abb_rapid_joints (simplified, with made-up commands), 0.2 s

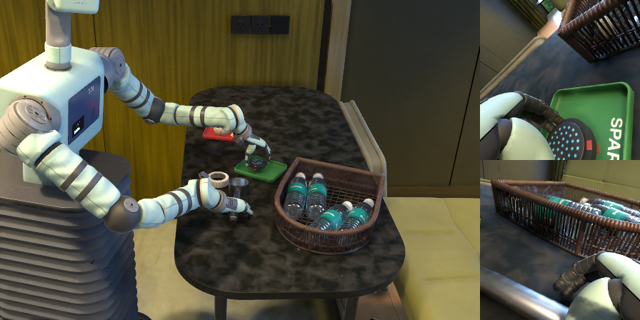R joints 57 13 -70 73 34 -42 97, 493 144 17, -11 56 -82, 98 19 0, 43, tips 13 11 104, 18 67 105, 3 67 105. L joints 15 41 -3 97 41 -88 74, 494 442 36, 0 -1 -100, -81 -58 1, 55, tips 13 -6 105, 18 -74 105, 3 -74 105. Torso joints 245. Base. Camera 837 -1365 1041, -19 86 -48, 97 23 3
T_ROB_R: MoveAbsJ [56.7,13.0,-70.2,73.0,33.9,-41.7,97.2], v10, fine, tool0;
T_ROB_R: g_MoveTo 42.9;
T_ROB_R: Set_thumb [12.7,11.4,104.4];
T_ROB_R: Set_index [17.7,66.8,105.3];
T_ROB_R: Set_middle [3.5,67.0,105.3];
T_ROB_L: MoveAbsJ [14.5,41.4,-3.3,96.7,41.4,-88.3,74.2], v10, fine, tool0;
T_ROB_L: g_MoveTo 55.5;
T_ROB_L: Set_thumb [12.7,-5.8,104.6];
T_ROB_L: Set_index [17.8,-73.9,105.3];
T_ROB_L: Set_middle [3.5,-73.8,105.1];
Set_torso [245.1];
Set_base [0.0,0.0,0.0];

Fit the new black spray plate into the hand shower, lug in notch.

T_ROB_R: MoveAbsJ [56.8,12.8,-70.3,72.5,34.2,-41.3,97.0], v10, fine, tool0;
T_ROB_R: g_MoveTo 44.3;
T_ROB_R: Set_thumb [12.7,10.7,104.5];
T_ROB_R: Set_index [17.8,66.9,105.3];
T_ROB_R: Set_middle [3.3,69.9,106.2];
T_ROB_L: MoveAbsJ [15.1,41.7,-1.7,99.9,44.2,-93.9,75.9], v150, fine, tool0;
T_ROB_L: g_MoveTo 40.6;
T_ROB_L: Set_thumb [13.0,-19.1,104.0];
T_ROB_L: Set_index [17.6,-63.8,105.3];
T_ROB_L: Set_middle [3.5,-66.7,105.0];
